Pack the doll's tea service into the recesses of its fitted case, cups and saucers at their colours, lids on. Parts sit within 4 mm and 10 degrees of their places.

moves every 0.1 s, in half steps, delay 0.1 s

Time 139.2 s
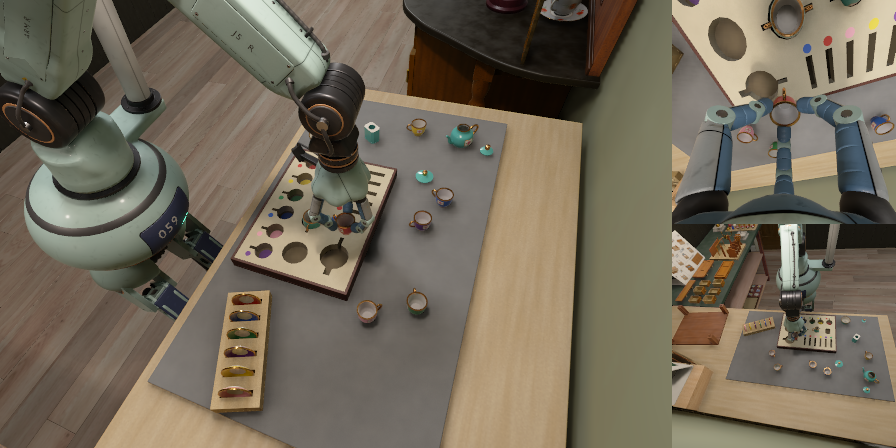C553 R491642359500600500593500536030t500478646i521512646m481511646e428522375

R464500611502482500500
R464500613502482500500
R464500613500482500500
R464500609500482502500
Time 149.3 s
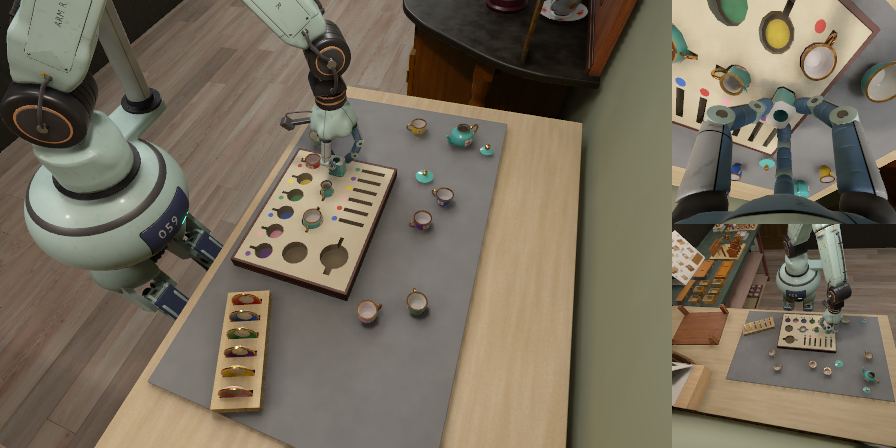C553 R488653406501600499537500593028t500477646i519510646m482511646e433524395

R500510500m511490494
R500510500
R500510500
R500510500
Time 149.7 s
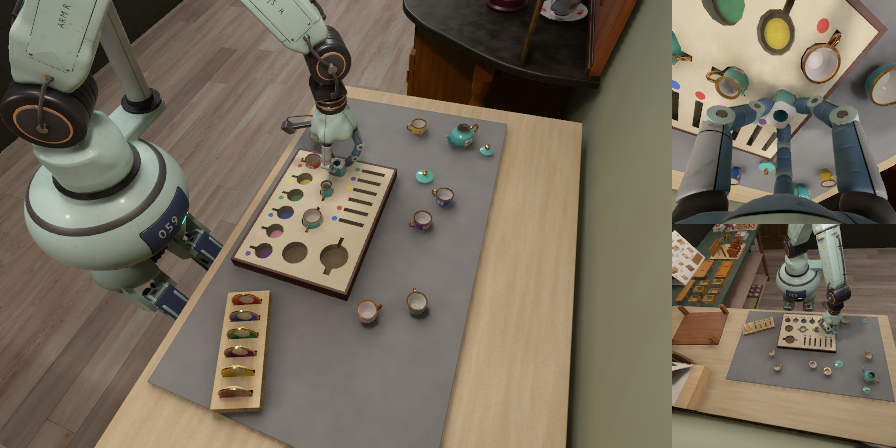C553 R488655406501600499537500593028t500477646i519510646m482510646e434525395

hold
R500502500
hold
hold
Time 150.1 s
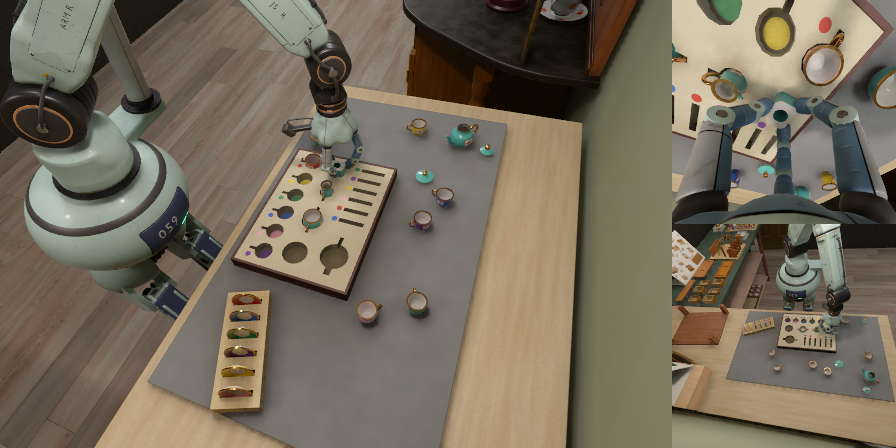C553 R488657406501600499537500593028t500477646i519510646m482510646e435526395

Rt500509497i491494496m509493496
Rt500503499i497498499m503498499
Rt500499500i501500500m499500500
Rt500497500i503501500m497501500
Rt500496500i503502500m497502500
hold
Rt500499500i502501500m498501500
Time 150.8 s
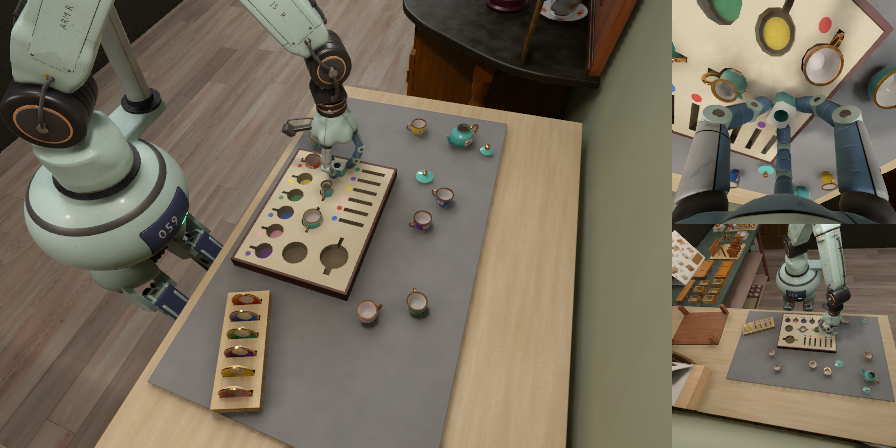C553 R488657406501600499537500593035t500473647i522512647m478512647e435526395

Ri501501500m498501500
R500498500i501501500
R500490500m499501500
R500480502
R497470506
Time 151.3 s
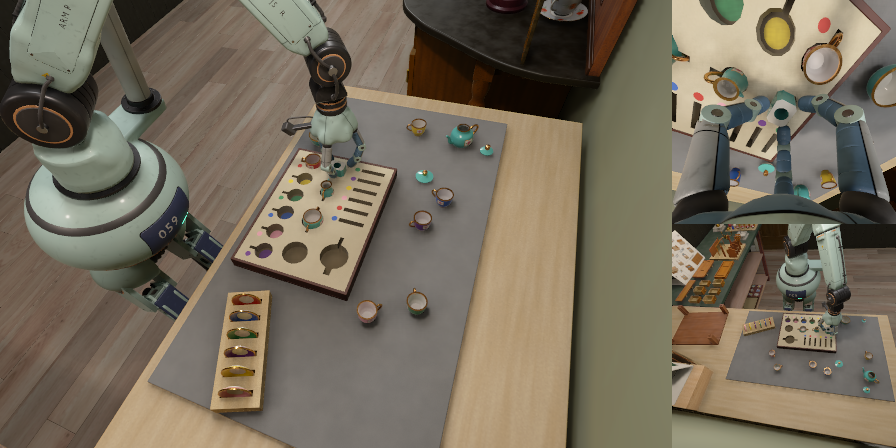C553 R488655406501600499537500593039t500473647i524513647m476513647e434526395

R499466514t500506500i496498500m505497500
R497474536500498500500
R495488560t500506500i496498500m505497500
R493494584500498502500t500502499i498499499m502499499
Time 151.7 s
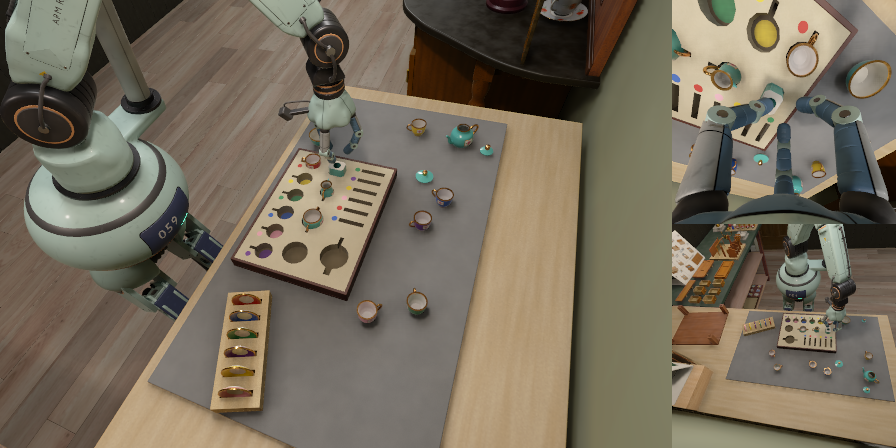C553 R487650411501600499536500593030t500478647i521512647m480511647e431523396

R491498600502496502500t500505498i494497498m506497498
R489500605502496500500t500501500i498499500m501499500
R489500605500496500500t500503499i497498499m504498499
R491500606500496500500t500506497i492495496m508495496
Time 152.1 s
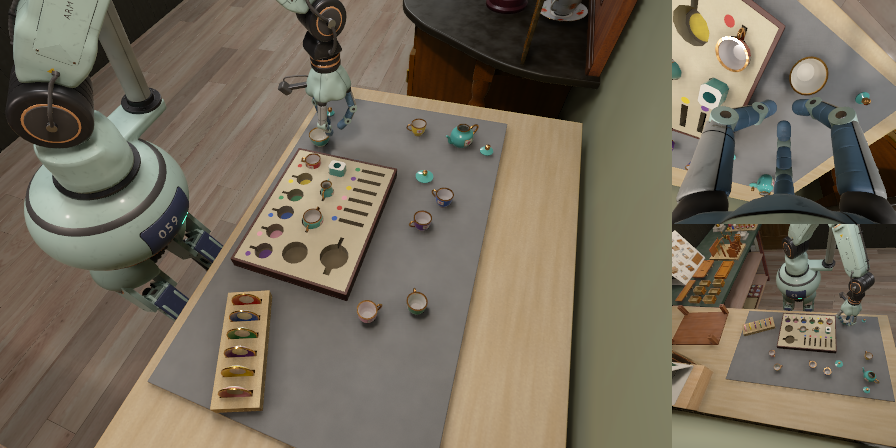C553 R486649430500600499534500594022t500482646i517510646m484509646e431524406

R491502606t500499501i500500501m499501501
R491506602502498500500
R492512590502496500500
R492522568i502501501
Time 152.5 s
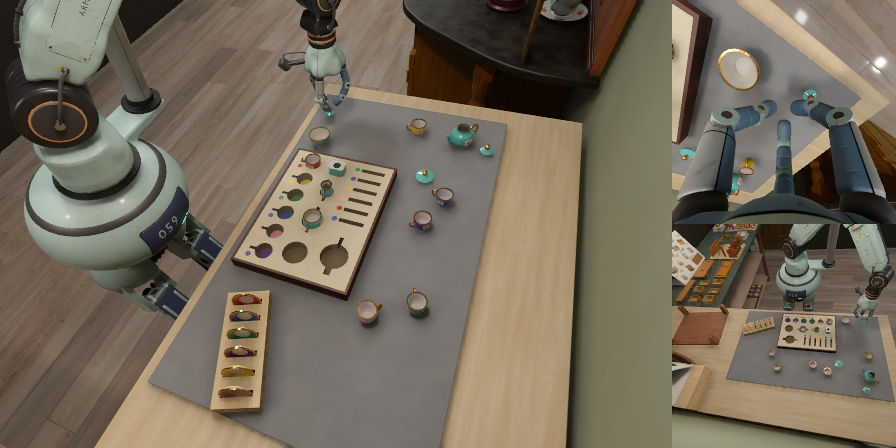C553 R483650455500600499532501595021t500481646i516509646m484509646e431528417

R494530546t500499500
R498530524
R501522508502500500500
R500512500
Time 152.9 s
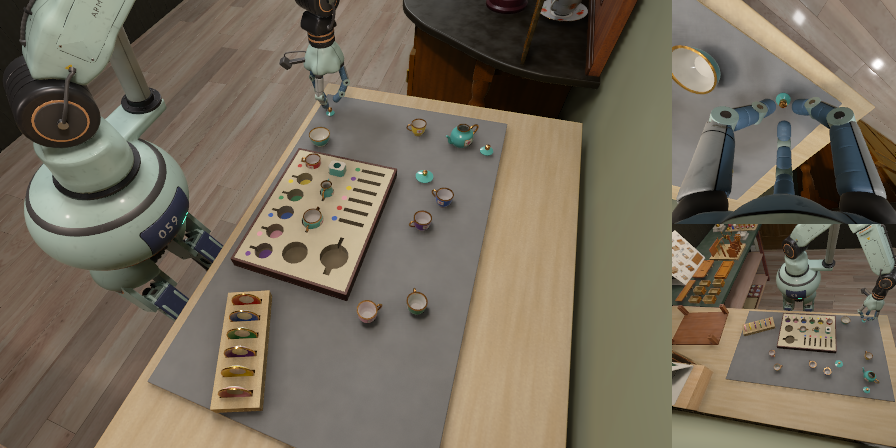C553 R482656464500600500531500595023t500480647i517510647m483510647e433533424

hold
hold
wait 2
R502508498
R502516498
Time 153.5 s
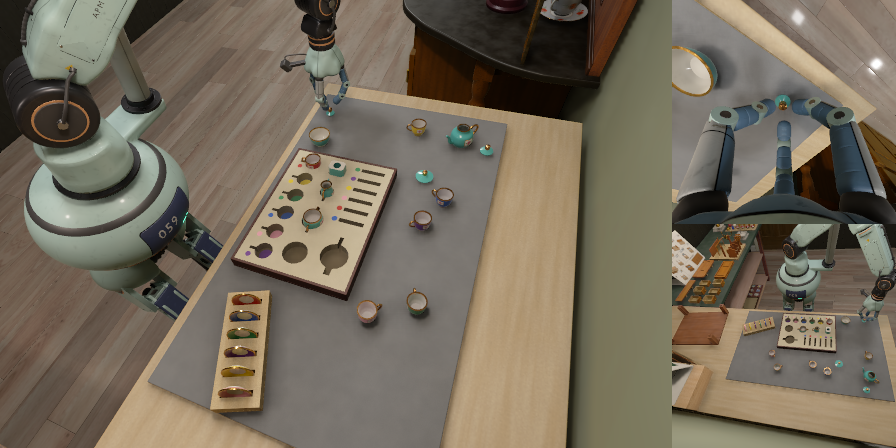C553 R482657464500600500531500595023t500480647i517510647m483510647e434534424

R502522498
R500520500t500505500i496498500m505497500
R500516500
R500510500t500505500i495497500m505497500
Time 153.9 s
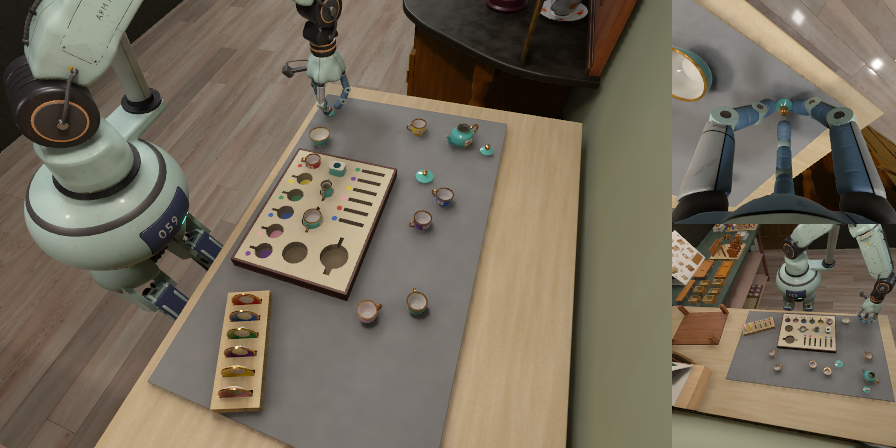C553 R482661464500600500531500595021t500481647i516509647m484509647e436536425

Rt500505500i495497500m505497500
Rt500505500i495497500m505497500
Rt500505500i495497500m505497500
Rt500502499i497498498m504498498
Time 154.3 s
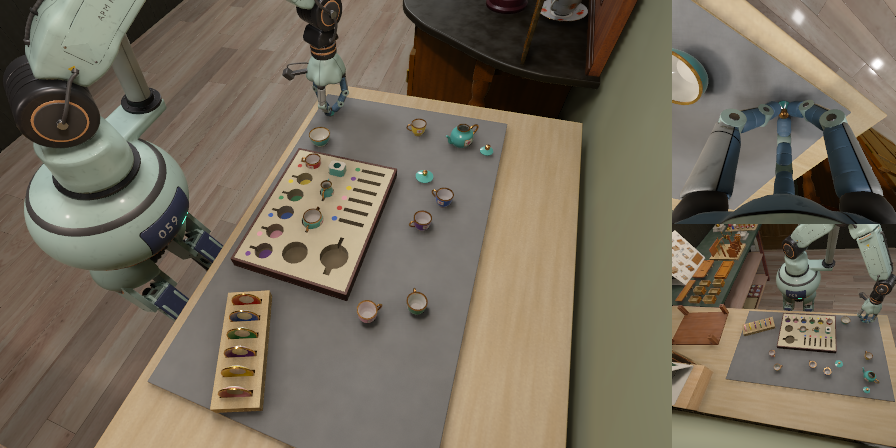C553 R483662464500600500531500595009t500487647i511506647m489506648e436537426

Rt500505497i493496495m508495495
Rt500509495i489494493m512493492
R500498498t500509495i489494493
R501488494
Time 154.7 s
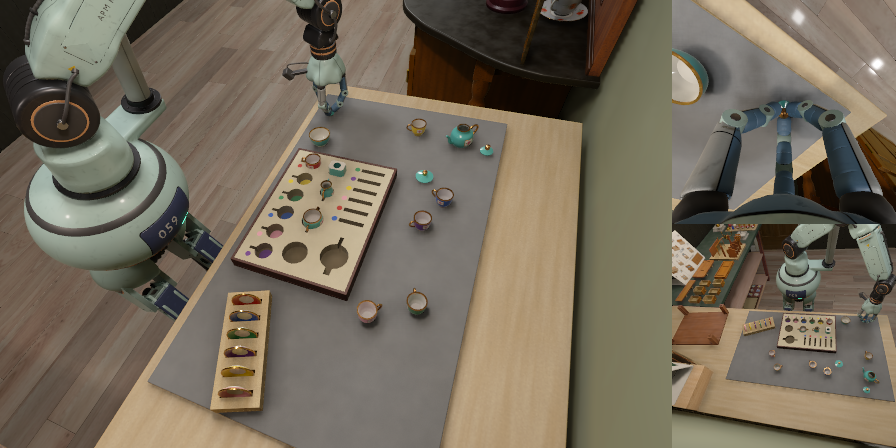C553 R482662464500600500531500595007t500488647i510506647m491506647e436537426

R501476486
R503460464
R505448440
R505444416
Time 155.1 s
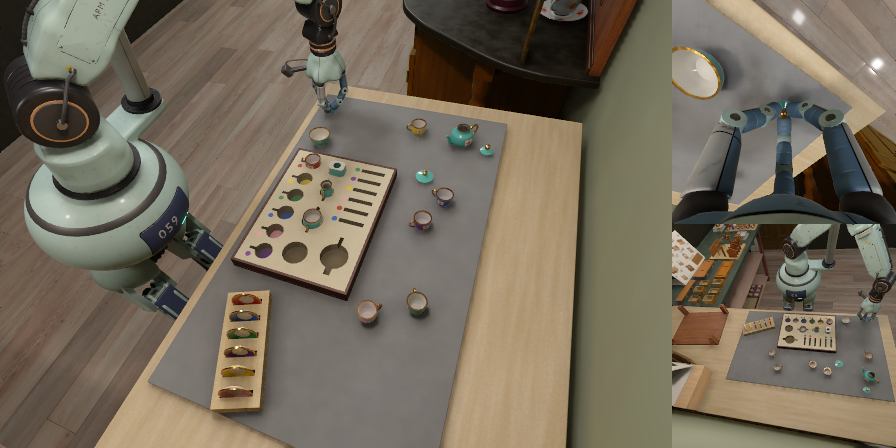C553 R483657460500600500531500595006t500488646i510506646m491506647e434533422

R507448402
R509460396
R509476394
R509488394
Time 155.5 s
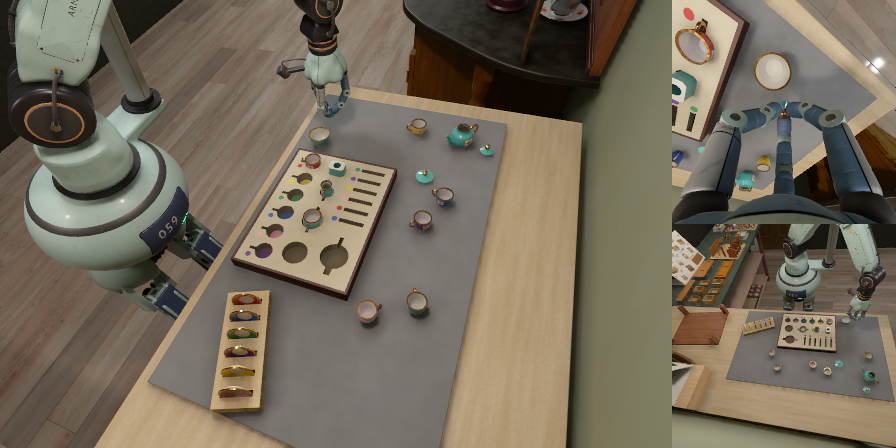C553 R484646439500600501531499595006t500488646i510506646m491505647e429523409

R509496394
R509500400
R508504406
R504510430
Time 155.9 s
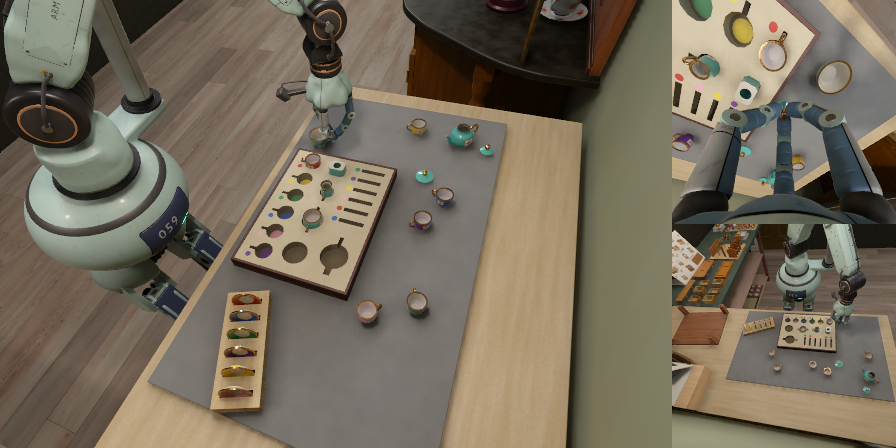C553 R486644416500600501531499595006t500488646i510506646m491505647e428520398

R504516454
R502516478
R501512492
hold
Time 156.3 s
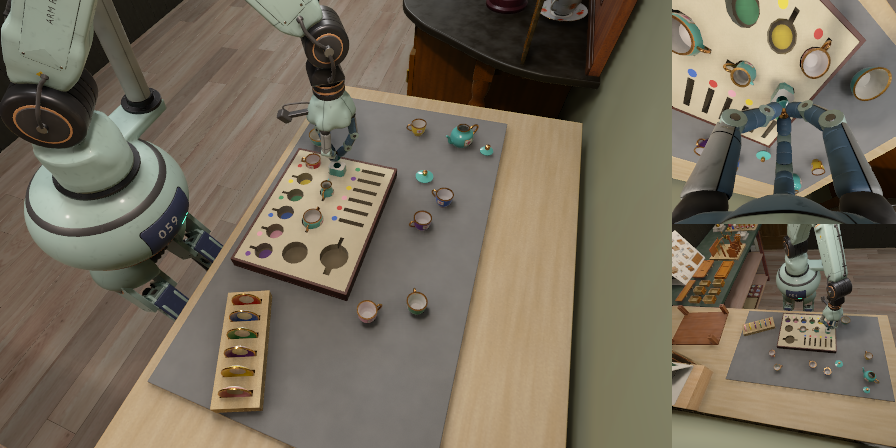C553 R487647405500600500531500595006t500488646i510506646m491505647e429521394

R500502500
hold
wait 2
R502502500
R502506500
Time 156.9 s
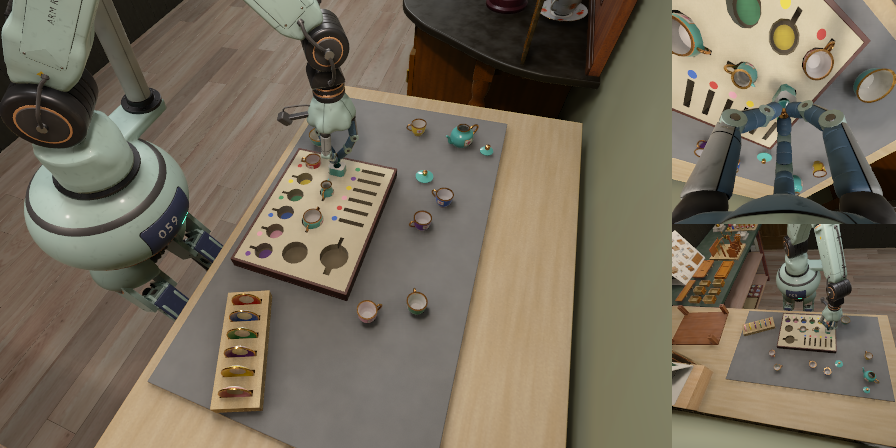C553 R487648405500600500531500595006t500488646i510506646m491505647e430522394

R502510500
R502510500
R502508500
R500508500
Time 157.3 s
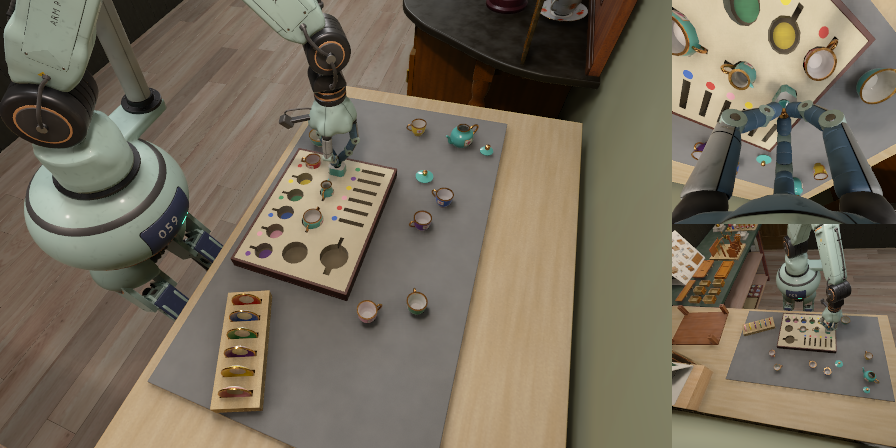C553 R488650405500600500531500595006t500488646i510506646m491505647e431523394

R500508500
R500508500
R500506500
hold
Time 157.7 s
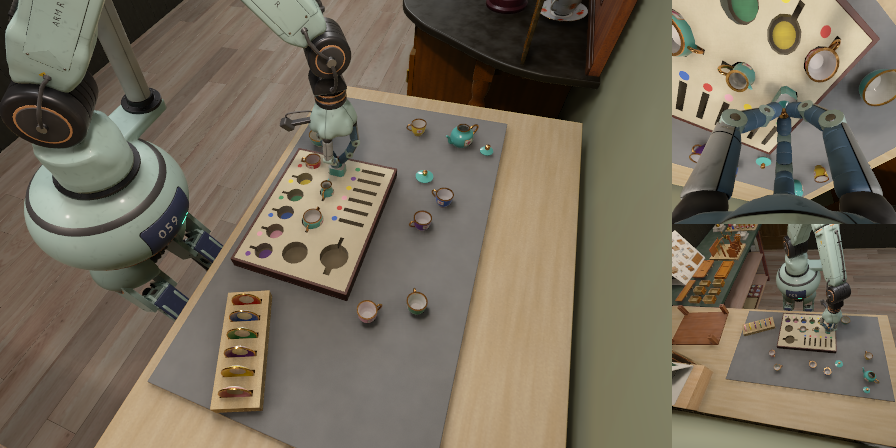C553 R488651405500600500531500595006t500488646i510506646m491505647e432523394

Ri490494494m510493493
hold
hold
Rt500504498i495497497m505496497
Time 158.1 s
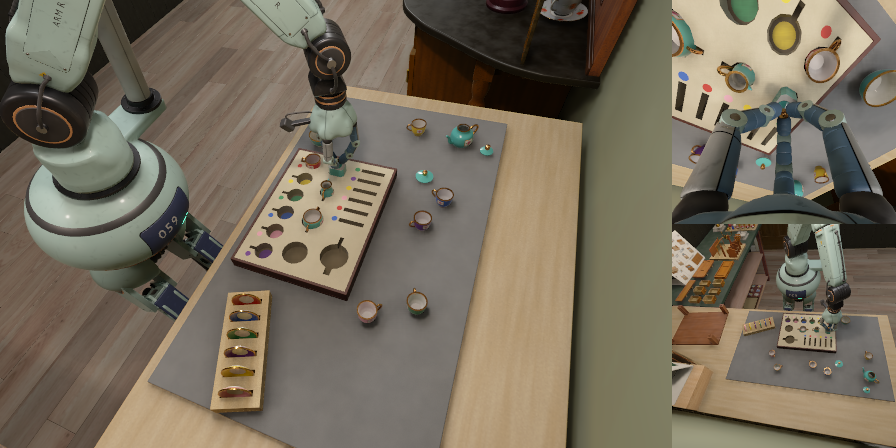C553 R488652405500600500531500595006t500488646i510506646m491505646e432524394

Rt500501500i500500501m500500501
Rt500498500i502501500m498501500
Rt500496500i503502500m497502500
Rt500496499i504502499m497502499
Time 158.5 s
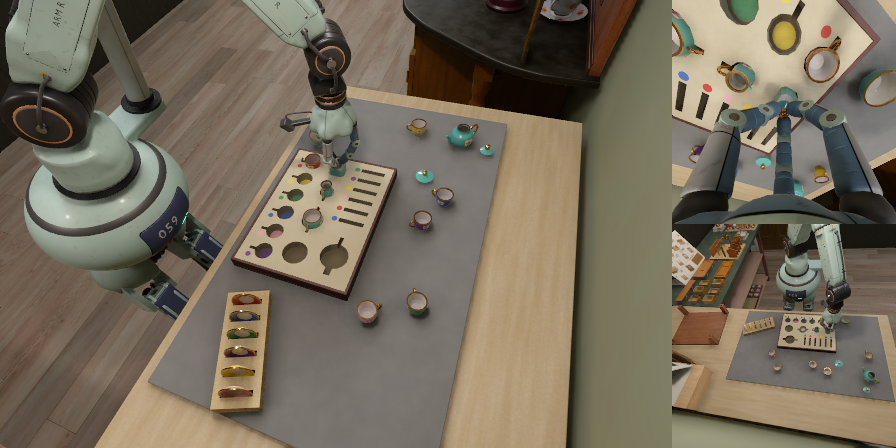C553 R488652405500600500531500595010t500486647i511507647m489506647e432524394

Rt500497500m496502500
Ri502501500
hold
R500496500
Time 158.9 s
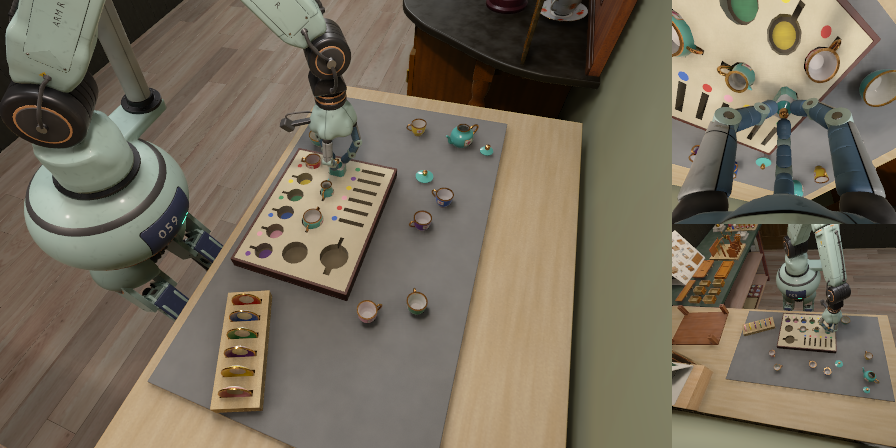C553 R488652405500600500531500595018t500483647i515508646m485508647e432524394

R500486500
R506474505
R513466511
R534470523500504500500t500488500i510506500m490506500
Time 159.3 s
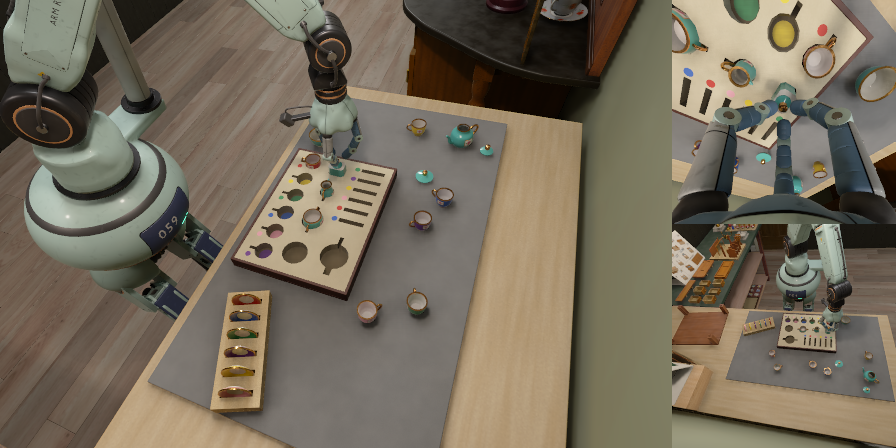C553 R489648406500600500531500595018t500483647i515508646m485509647e431522394

R559484539500506500500t500485500i513508500m487508500
R583494558500508500500
R596500569500508500500
R604502574500508500500
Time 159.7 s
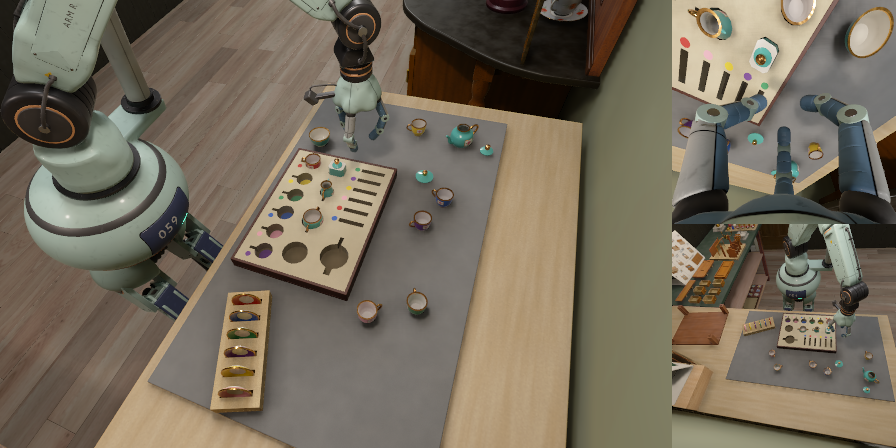C553 R503644416500600500536500593046t500469647i526515646m473516647e435527398

R608502576500510500500
R606508576502510498500
R598520571502508498500
R583530558500506498500
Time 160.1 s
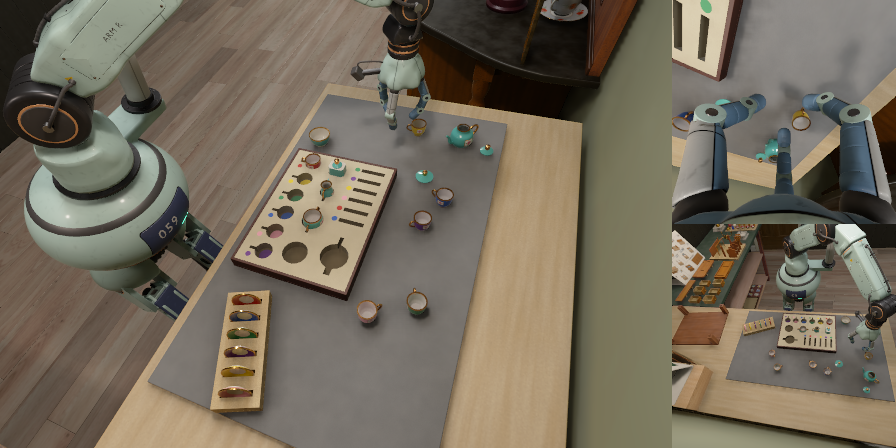C553 R525645432499600500542501591048t500468647i528516646m472516647e449544407

R561538542500506498500
R536538525
R515530509
R504518502
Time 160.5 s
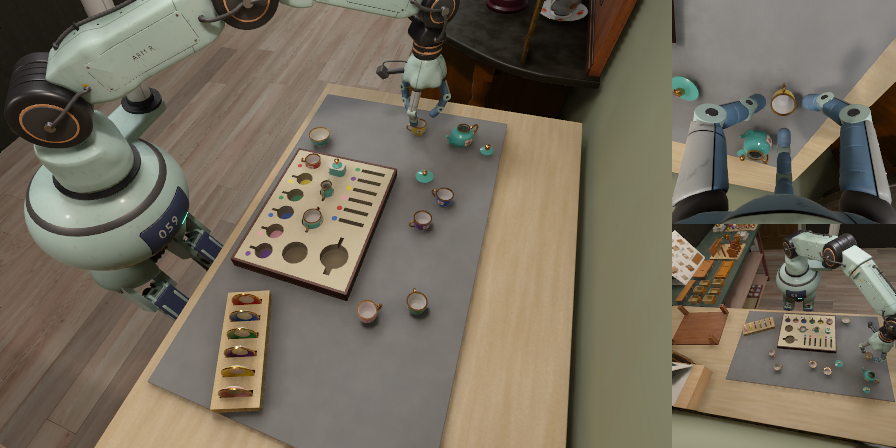C553 R536653440499600500545501589049t500468647i528516646m472516647e457565414

hold
R502502500
hold
R500500498
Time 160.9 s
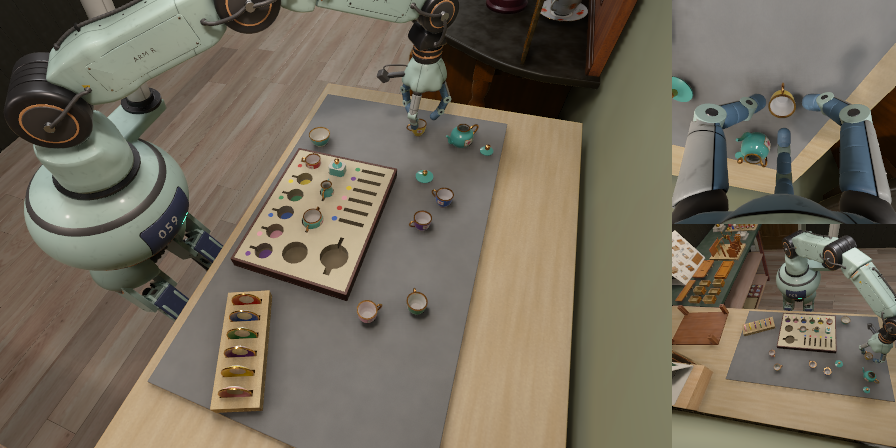C553 R537655440500600500545500589049t500468647i528516646m472516647e458567415

hold
hold
hold
R500502500500494500500
R500504500500488500500
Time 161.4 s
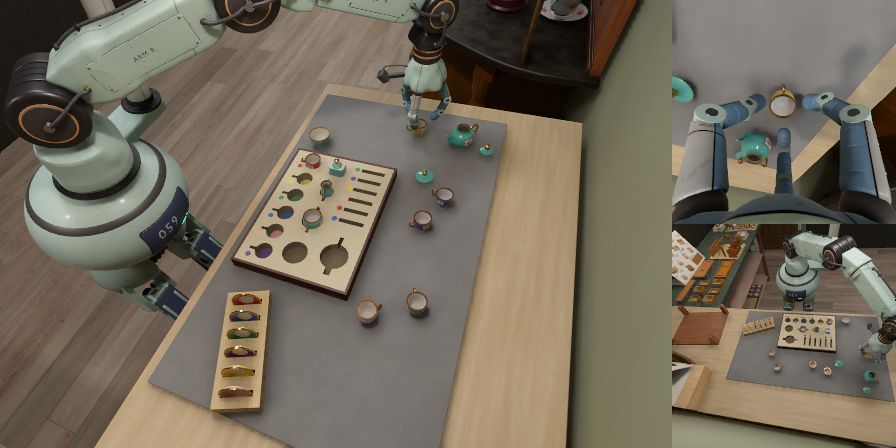C553 R537654440500600500545500589049t500468647i528516646m472516647e458567414

R500508498500484498500
R500510498500484498500
R498514498500488500500
R500516500t500505500i496498500m505497500
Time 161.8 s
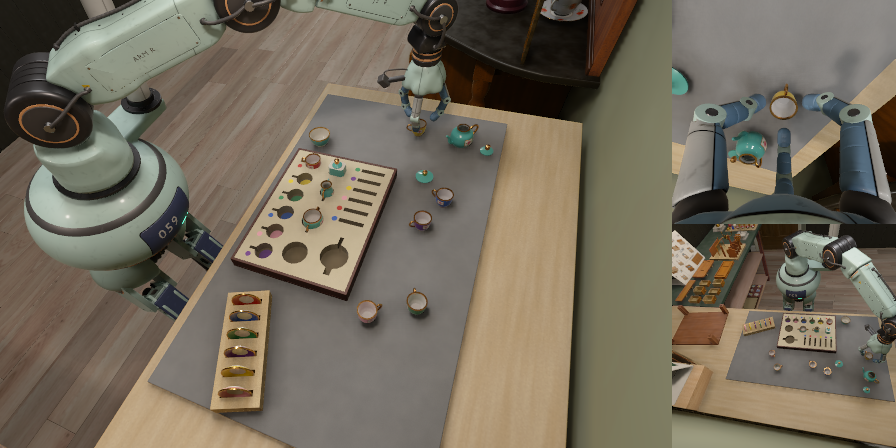C553 R537656439501600500535500594049t500468647i528516646m472516647e458567414

R500514500
R500508500t500505500i496498500m505497500
R500504500t500505500i496498500m505497500
Rt500505500i496497500m505497500
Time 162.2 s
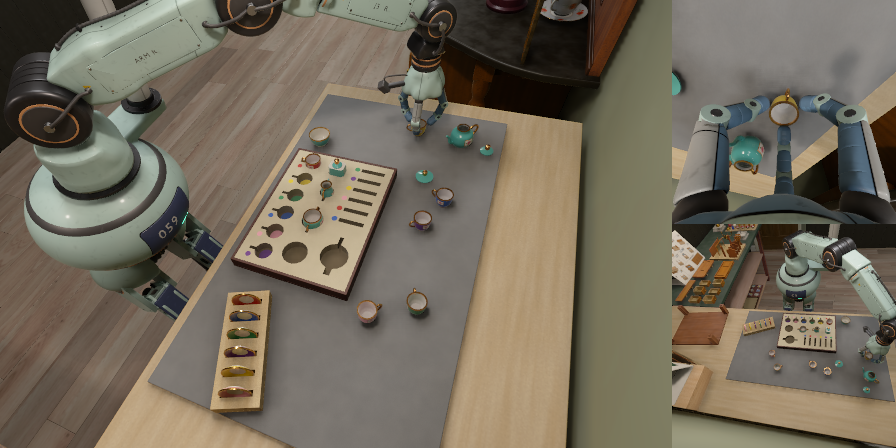C553 R537659439500600500533500594039t500473647i524514646m476514647e458568414

Rt500505500i496497500m505497500
Rt500501500i500499500m502499499
Rt500504498i495497498m506496497
Rt500508496i490495495m511493494
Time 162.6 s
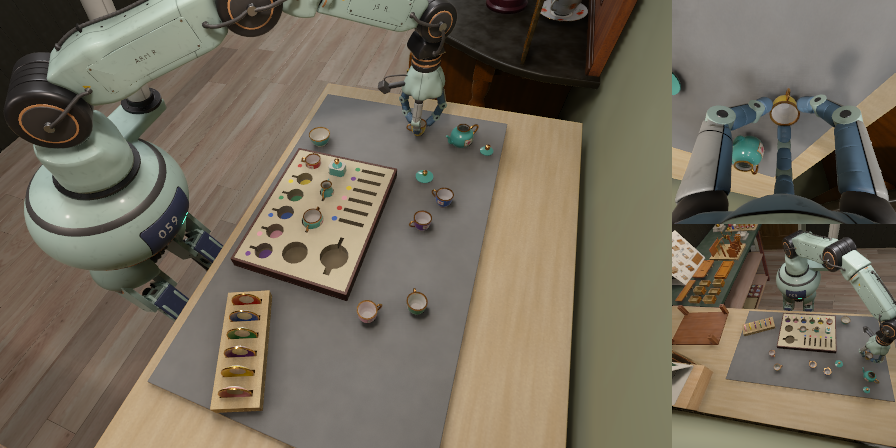C553 R537659439500600500533500594033t500476647i522513647m479512648e458568414

R498498500t500511495i487493494m513492493
R494488497t500510496m512492494
R485476493500502500500
R464458479500506500500
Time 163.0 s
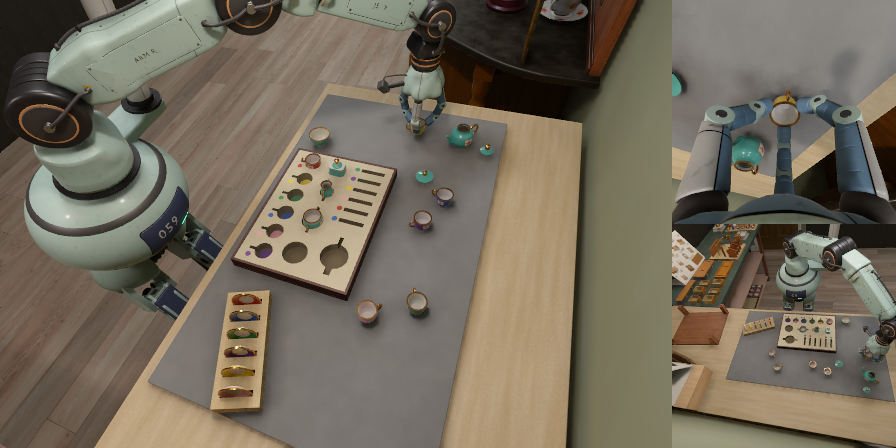C553 R536658439500600500533500594030t500477646i521512646m481511646e458567414

R439444464500510500500
R416436452500514500500
R401438445500516502500
R395450440500518502500
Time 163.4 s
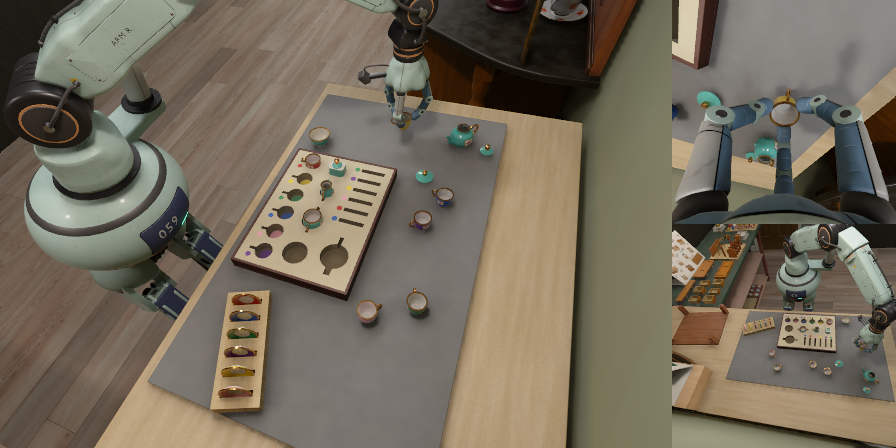C553 R524647432501600500540499592030t500477646i521512646m481511646e449546409

R391464438500518502500
R391480440500518502500
R393492440500518502500
R393500438500518502500
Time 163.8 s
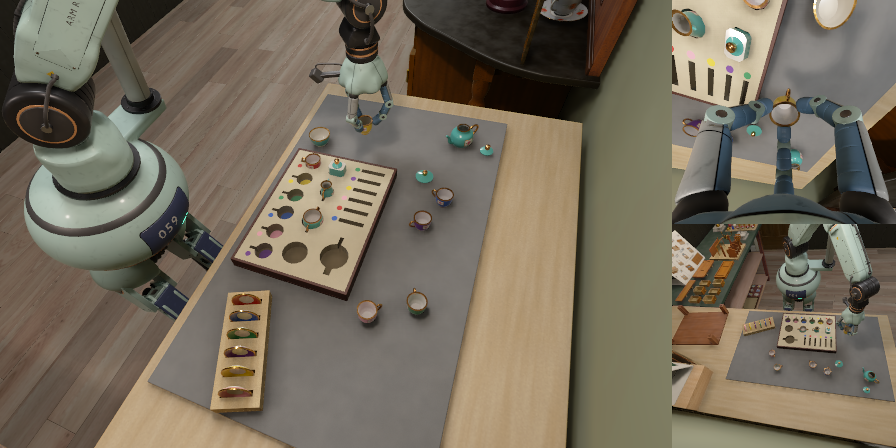C553 R501639419501600501551499586030t500477646i521512646m481511646e433525400

R395506440498518504500
R403518445498516504500
R414530452500514502500
R439538466500510502500
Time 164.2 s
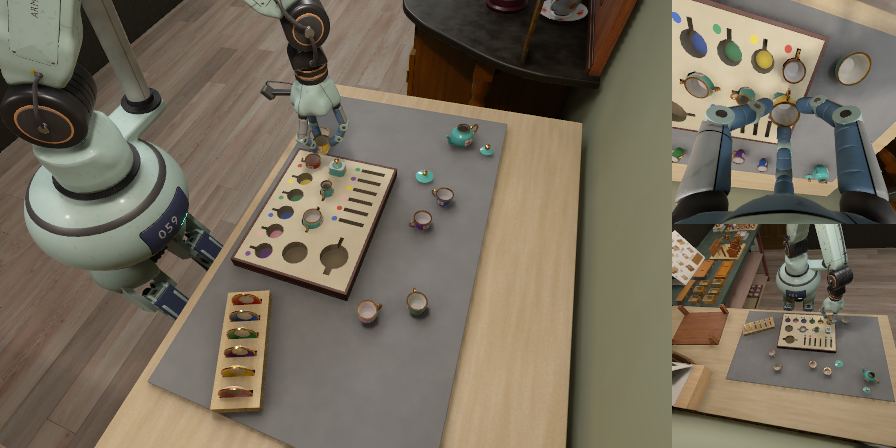C553 R478641407501600500562499578030t500477646i521512646m481511646e420515393

R464540479500506502500
R483536490
R494526497
hold
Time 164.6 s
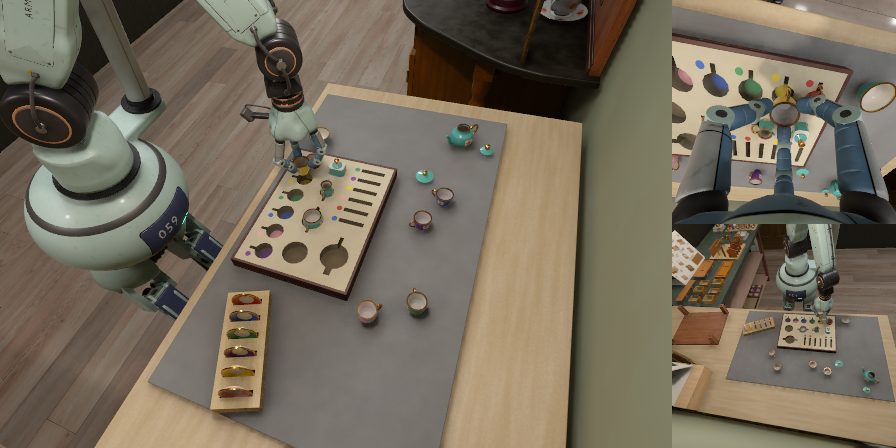C553 R469649401500600501566499575030t500477646i521512646m481511646e420515391

R502504500
R502500500
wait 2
R500502500
R504506498
